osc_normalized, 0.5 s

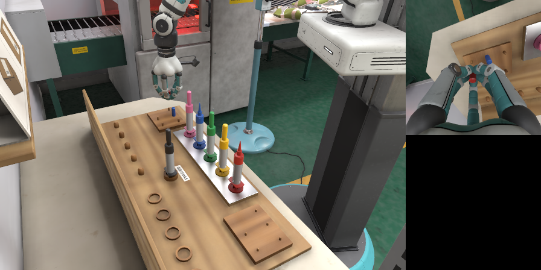R 597 -110 90, 0 0 -100, 75 66 0, 7, tips 0 -12 147, 10 -4 146, 6 9 146, -7 10 146, -12 -4 146. Base. Camera 554 879 588, -7 -82 -56, -100 8 1

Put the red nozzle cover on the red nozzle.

[-0.166, 0.384, 0.541, -0.005, -0.003, 0.109, 1.00, 0.000, 0.000, 0.000, 0.000, 0.000, 0.000, 0.000, 0.000, 0.000, 0.000, 0.000, 0.000, 0.000, 0.000, 0.000, 0.000, 0.000, 0.000]
